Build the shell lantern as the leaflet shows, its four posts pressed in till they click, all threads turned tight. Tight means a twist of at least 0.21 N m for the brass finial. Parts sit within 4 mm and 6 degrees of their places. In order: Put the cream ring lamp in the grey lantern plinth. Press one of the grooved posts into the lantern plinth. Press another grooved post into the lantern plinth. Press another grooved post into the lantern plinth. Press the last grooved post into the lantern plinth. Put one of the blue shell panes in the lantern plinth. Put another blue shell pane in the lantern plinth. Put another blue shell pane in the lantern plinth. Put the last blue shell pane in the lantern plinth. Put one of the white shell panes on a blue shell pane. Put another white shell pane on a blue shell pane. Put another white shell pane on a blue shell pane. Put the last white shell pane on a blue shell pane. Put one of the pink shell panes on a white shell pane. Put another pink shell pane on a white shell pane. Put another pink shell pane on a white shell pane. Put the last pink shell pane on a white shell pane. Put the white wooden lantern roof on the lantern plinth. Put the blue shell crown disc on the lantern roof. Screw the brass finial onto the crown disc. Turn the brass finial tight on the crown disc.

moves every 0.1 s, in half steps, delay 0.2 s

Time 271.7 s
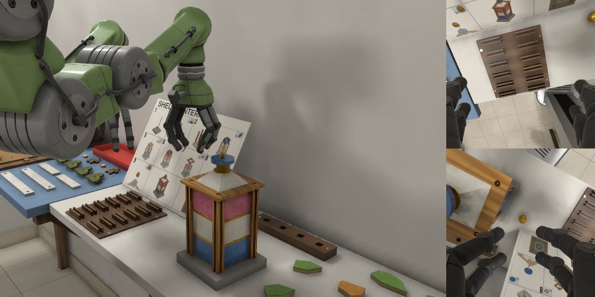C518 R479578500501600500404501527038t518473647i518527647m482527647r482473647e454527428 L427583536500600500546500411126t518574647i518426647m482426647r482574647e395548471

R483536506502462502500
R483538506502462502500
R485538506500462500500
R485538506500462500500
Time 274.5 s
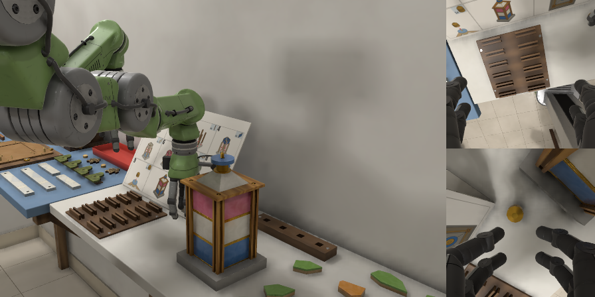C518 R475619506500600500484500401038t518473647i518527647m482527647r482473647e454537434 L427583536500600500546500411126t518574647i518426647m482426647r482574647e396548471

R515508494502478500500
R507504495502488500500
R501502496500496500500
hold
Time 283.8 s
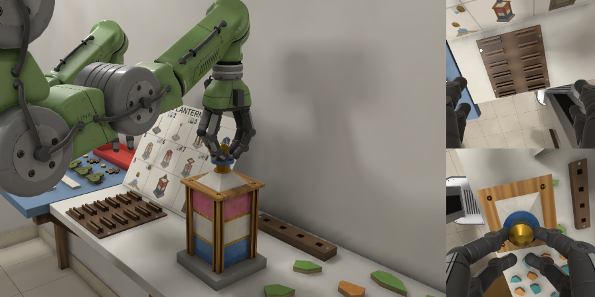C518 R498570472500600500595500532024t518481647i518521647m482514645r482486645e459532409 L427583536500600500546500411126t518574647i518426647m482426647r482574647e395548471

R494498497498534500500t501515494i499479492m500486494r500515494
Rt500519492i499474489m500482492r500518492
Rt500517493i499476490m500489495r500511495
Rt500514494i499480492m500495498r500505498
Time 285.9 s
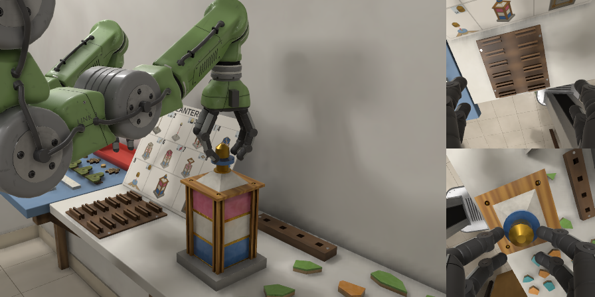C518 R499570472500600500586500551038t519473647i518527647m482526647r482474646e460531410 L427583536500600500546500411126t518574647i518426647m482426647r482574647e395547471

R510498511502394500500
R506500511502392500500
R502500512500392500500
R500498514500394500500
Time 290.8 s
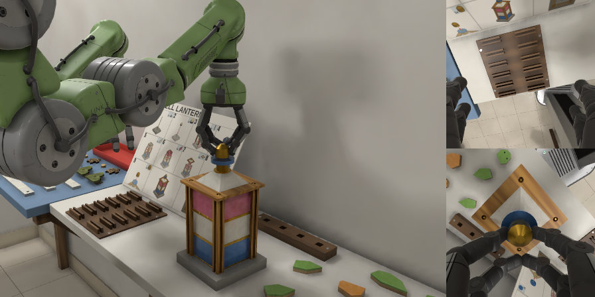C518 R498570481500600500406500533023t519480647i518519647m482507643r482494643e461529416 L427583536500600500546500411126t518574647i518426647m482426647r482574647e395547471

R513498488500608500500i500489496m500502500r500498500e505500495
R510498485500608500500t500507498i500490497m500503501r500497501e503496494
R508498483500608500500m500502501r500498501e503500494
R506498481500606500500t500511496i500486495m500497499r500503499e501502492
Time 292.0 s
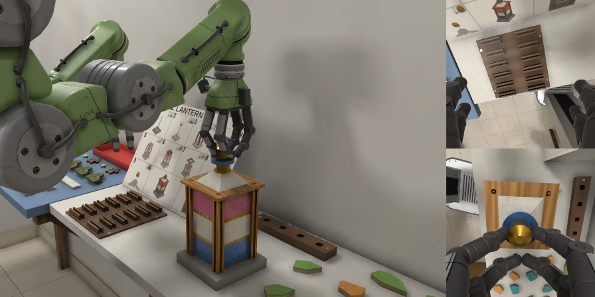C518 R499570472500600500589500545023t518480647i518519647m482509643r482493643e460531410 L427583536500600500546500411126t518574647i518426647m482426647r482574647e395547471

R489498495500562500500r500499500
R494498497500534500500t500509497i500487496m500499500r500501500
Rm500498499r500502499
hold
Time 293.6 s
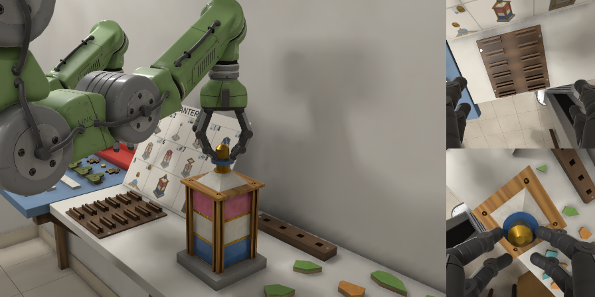C518 R497570472500600499600500508038t518473647i518527647m482524646r482476646e459534410 L427583536500600500546500411126t518574647i518426647m482426647r482574647e395547471

R504498497500468500500
R508498499500442500500r500499500
R510498503500414502500e506478501 Le500502502
R513498504500398502500
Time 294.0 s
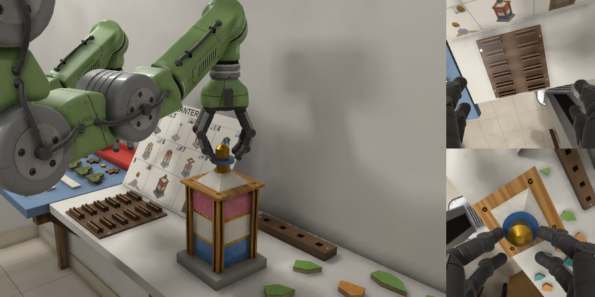C518 R499570472500600499592500538038t518473647i518527647m482526647r482474647e460533410 L427583536500600500546500411126t518574647i518426647m482426647r482574647e395547471

R511500509502394500500
R509500509502394500500
R506498511500392500500
R504498514500392500500
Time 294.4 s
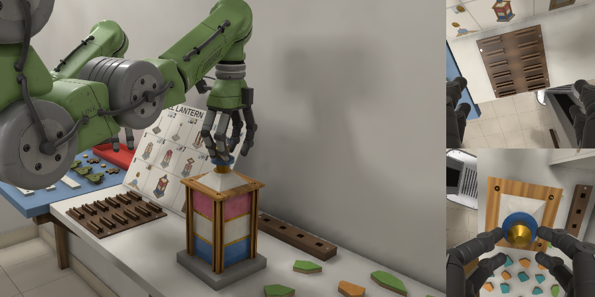C518 R501570474500600500548500588038t518473647i518527647m482527647r482473647e461528411 L427583536500600500546500411126t518574647i518426647m482426647r482574647e395548471

R500498514502392500500
R496498513502392500500
R493498511500392500500e499496510
R491498511500394500500e500502512
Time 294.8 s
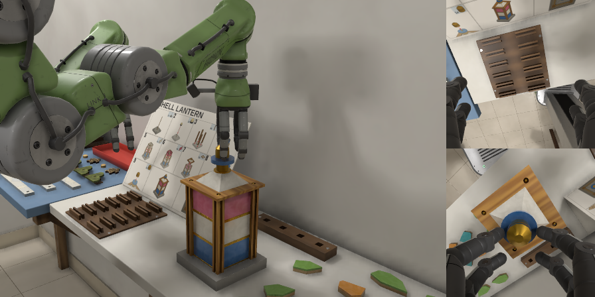C518 R501570478500600500472500596038t518473647i518527647m482527647r482473647e461524413 L427583536500600500546500411126t518574647i518426647m482426647r482574647e395548471

R487498510500394500500e497502508
R487498506502392500500e495498505
R484500502500392500500e494502501
R482498500500392500500e494502501
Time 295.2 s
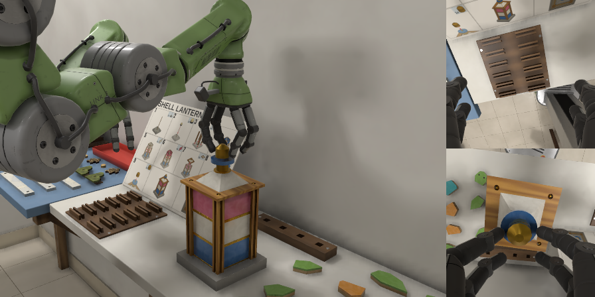C518 R499570481500600500408500539038t518473647i518527647m482527647r482473647e461524415 L427583536500600500546500411126t518574647i518426647m482426647r482574647e395548471

R482498498500392500500e492502499
R483498494500394500500e493504495
R485500492500394500500e493506493
R485498490500392500500e493504491
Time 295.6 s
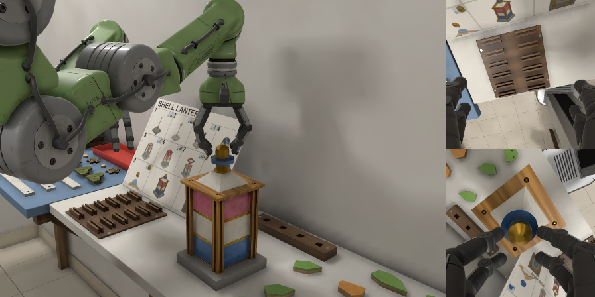C518 R496570481500600500404500472038t518473647i518527647m482527647r482473647e459524414 L427583536500600500546500411126t518574647i518426647m482426647r482574647e395548471

R486498486500392500500e492504489
R488498484500392502500e494506489
R491500481500392502500e496506488
R495498480500392500500e496508488
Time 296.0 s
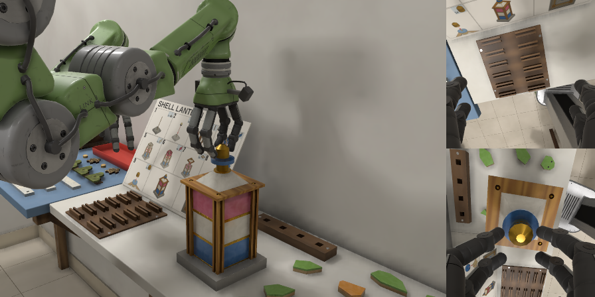C518 R493570479500600500452500412038t518473647i518527647m482527647r482473647e457525412 L427583536500600500546500411126t518574647i518426647m482426647r482574647e395548471

R497500480500392500500e497508490
R502498482500392500500e499504490
R506498481500392500500e501502492
R506498483500404500500e503502494
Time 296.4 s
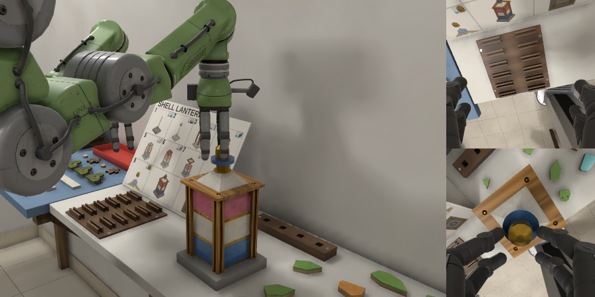C518 R493570475500600500537500407038t518473647i518527647m482527647r482473647e456527410 L427583536500600500546500411126t518574647i518426647m482426647r482574647e395548471

R506500487500424500500e503500495
R505498491500452500500e504500499
R501500496500478500500
hold
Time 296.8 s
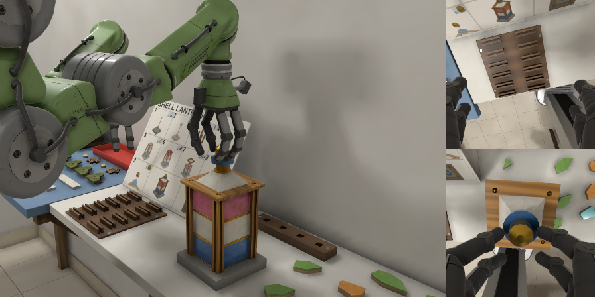C518 R494570473500600500575500433038t518473647i518527647m482527647r482473647e457527408 L427583536500600500546500411126t518574647i518426647m482426647r482574647e396548471

hold
R499498496
Rt500505500i500494500m500494500r500505500
hold
Rt500505500i500494500m500494500r500505500
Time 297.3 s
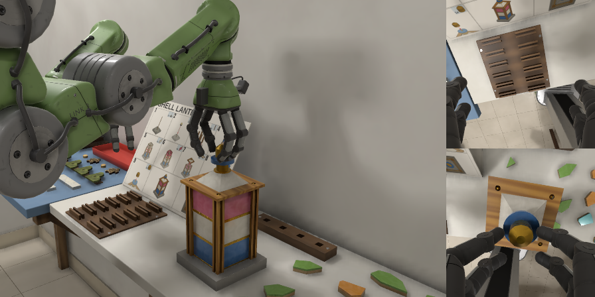C518 R494570473500600500576500435036t518474647i518526647m482526647r482474647e457527408 L427583536500600500546500411126t518574647i518426647m482426647r482574647e395548471

Rt500505500i500494500m500494500r500505500
Rt500505500r500505500
Rt500507497i500488496m500489496r500510497
Rt500522490i500468484m500470485r500529486
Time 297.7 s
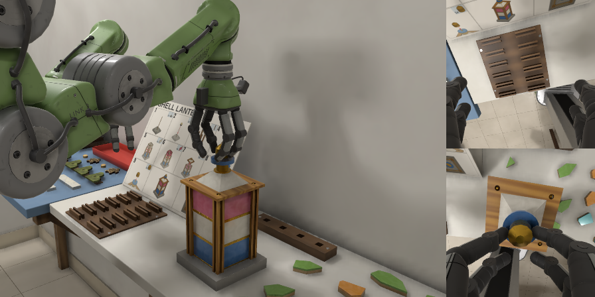C518 R494570473500600500576500435025t518480647i518521648m482518647r482481647e457527408 L427583536500600500546500411126t518574647i518426647m482426647r482574647e396548471

Rt500530483i500456472m500461474r500539475
R498496498500512500500t500526487i500462478m500476485r500525485
R494496501500534500500t500524489i500465482m500481490r500519490
R492496503502560500500t500522491i500467484m500484492r500517492
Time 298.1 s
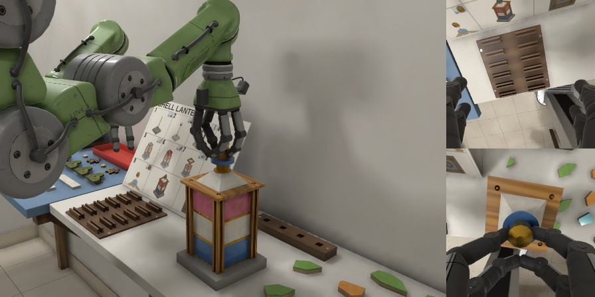C518 R494570473500600499572500431021t518482646i518519646m482504641r482494641e457527409 L427583536500600500546500411126t518574647i518426647m482426647r482574647e395548471

R491496507502586500500t500521492i500469486m500486493r500515493
R491496511500602500500t501519492i500471487m500488494r500513494e502508514
R494496513500608500500t501517493i500474489m500490495r500511495e502498514
R498496514500608498500t500515495i500477491m500493497r500507497e504494514
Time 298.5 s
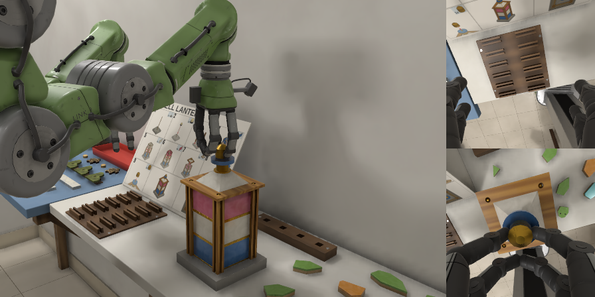C518 R493570476499600500517500401022t518482646i518519647m482504642r482493642e457530410 L427583536500600500546500411126t518574647i518426647m482426647r482574647e395548471

R502498514500608498500t500513495i500480492m500496498r500505498e504494514
R504498512500606500500t500511496i500482493m500497499r500503499e506494513
R506498511502608500500t500509497i500484495m500499500r500501500e508498515
R509498509500608500500t500508497i500486495m500501500r500499500e510500513
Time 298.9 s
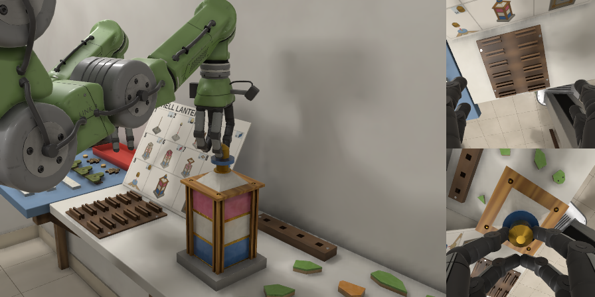C518 R493570479500600500442500418023t519481647i518520647m482505642r482493643e458529413 L427583536500600500546500411126t518574647i518426647m482426647r482574647e395548471

R511496507500608500500i500487496m500502501r500499501e510504515 Le500498502
R513498504500608500500t500507498i500488496m500502501r500498501e512504511 Le500496500
R514498502500608498500r500499500e509502509 Le500496500
R514498498500608498500e509500507 Le500496500
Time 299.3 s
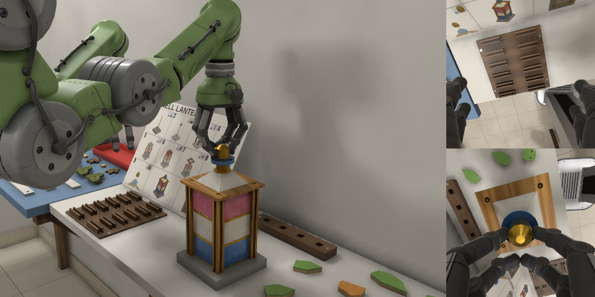C518 R496570481500600500403500474023t519481647i518520647m482507643r482491644e460529416 L427583536500600500546500411126t518574647i518426647m482426647r482574647e395548471

R516498496500608500500r500499500e508498501
R515498492502608500500e510502501 Le500496502
R513498488500608500500i500490497e508504497
R510498486500608500500m500501501r500499501e505500495
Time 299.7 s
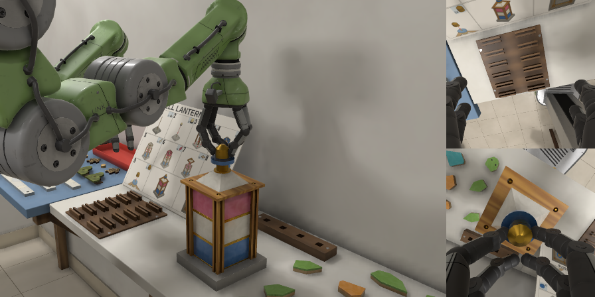C518 R499570480500600500419500558023t519480647i518519647m482508644r482490644e462529416 L427583536500600500546500411126t518574647i518426647m482426647r482574647e395547471

R508498485500608500500e503498494
R506498483500608500500i500491497m500502500r500499500e501498490
R504498481500608500500t500507498r500499500e501500490
R499498480500608500500t500506498i500492498m500502501r500498501e498498488 Le502508502
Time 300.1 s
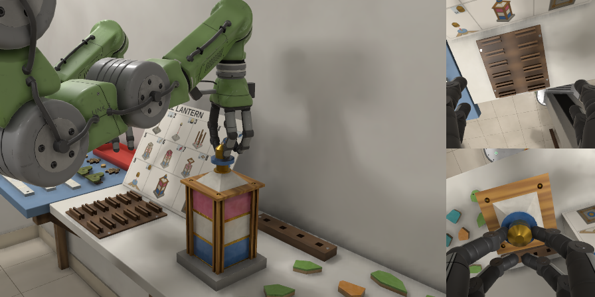C518 R501570477500600500483500599023t518480647i518519647m482509644r482489644e462529415 L427583536500600500546500411126t518574647i518426647m482426647r482574647e395547471

R495498480500608500500t500507497m500501500r500499500e494496487
R494498483500608500500t500509497i501489496m500498499r500502499e494498487
R490498483500608500500t500508497m500498499r500502499e492502489
R488498485500608500500t500511496i501486495m500496498r500504498e493510491
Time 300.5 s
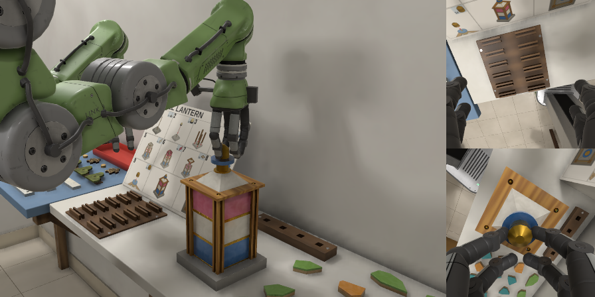C518 R501570474500600500558500582023t518480647i518519647m482509644r482489644e461529412 L427583536500600500546500411126t518574647i518426647m482426647r482574647e395547471

R484498488500610500500t500512496i501485494m500495498r500505498
R485498490500598500500i501484494m500495498r500505498
R487498494500576500500
R492498497500548500500t500511496i501484494m500498499r500502499
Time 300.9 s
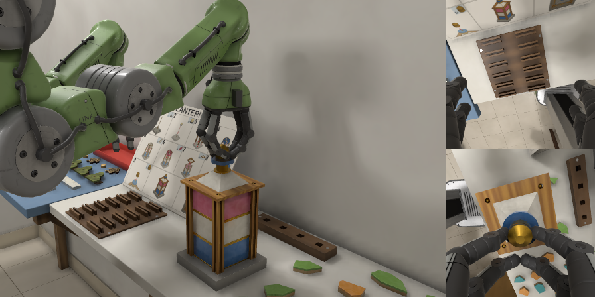C518 R498570472500600500598500522023t518481647i518519647m482506642r482492643e459533410 L427583536500600500546500411126t518574647i518426647m482426647r482574647e395547471

Rt500510497i501486495m500499500r500501500
Rt500509497m500500501r500500501
Ri500487496m500501501r500499501
R499498496500500500500t500508497i500488496m500501500r500499500
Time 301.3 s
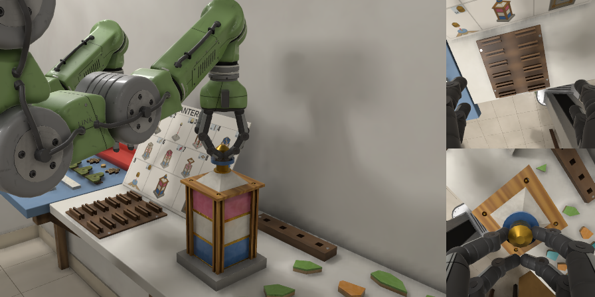C518 R497570472500600499600500507024t518480647i518520647m482507643r482491643e459534410 L427583536500600500546500411126t518574647i518426647m482426647r482574647e395547471

Rt500504499i500494498
Rt500501500i500499500m500499500r500501500
Rt500499500i500501500m500501500r500499500
Rt500499500i500501500
Rt500498500i500502500m500503500r500497500
Rt500497499i500502499m500503500r500497500
Rt500493499i500507499m500514502r500487502
Rt500495500i500505500m500515503r500486503
Rm500514502r500488502
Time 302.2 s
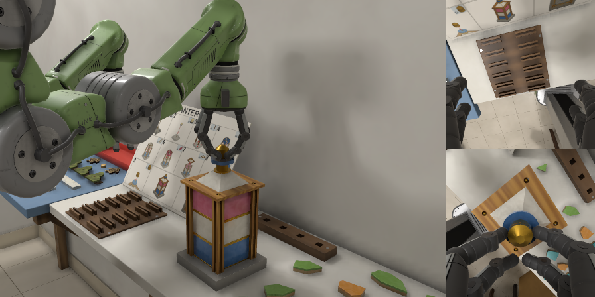C518 R497570472500600499600500507030t518477647i518523647m482510643r482488643e459534410 L427583536500600500546500411126t518574647i518426647m482426647r482574647e395547471

Ri500501500m500508501r500493501
R500498498500488500500t501501500m500504501
R504498497500468500500m500502501
R508498499502440500500
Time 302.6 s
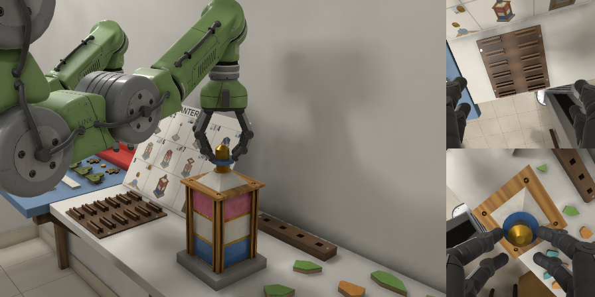C518 R497570472500600499600500508039t518472647i518527647m482525646r482475646e459534410 L427583536500600500546500411126t518574647i518426647m482426647r482574647e395547471

R512500502502414500500
R513500504500398500500r500499501e506474503
R511498507500394500500
R508496511500394500500
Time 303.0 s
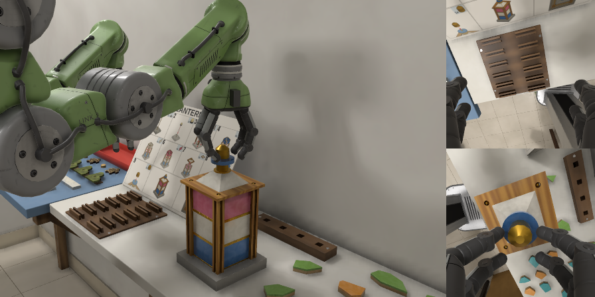C518 R499570473500600500584500554038t519473647i518527647m482527647r482474646e460531411 L427583536500600500546500411126t518574647i518426647m482426647r482574647e395547471

R506500511500394500500
R502498514500392500500
R500498512500392500500
R496498513502392500500e501492510
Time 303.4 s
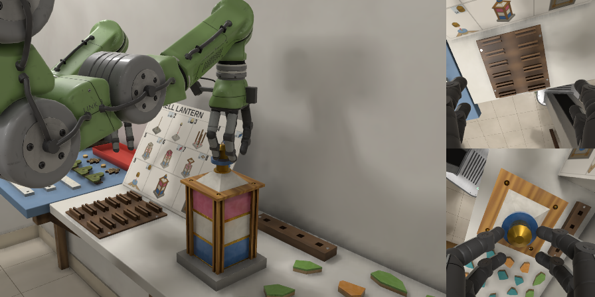C518 R501570476500600499511501599038t519473647i518527647m482527647r482473647e461525413 L427583536500600500546500411126t518574647i518426647m482426647r482574647e395547471

R494498513502392500500e501498510
R491498511500392500500e501500510
R489498508500394500500e499496508
R485500506500394500500e497500505
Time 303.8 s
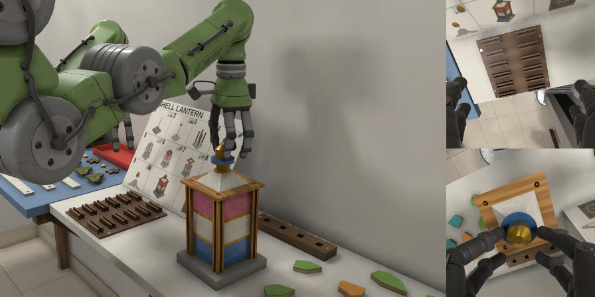C518 R500570479500600500437500578038t519473647i518527647m482527647r482473647e461524414 L427583536500600500546500411126t518574647i518426647m482426647r482574647e395547471

R484498504500392500500e494504503
R482500500500392500500e494502501
R482498498500392500500e494502497
R483498494500392500500e493500495
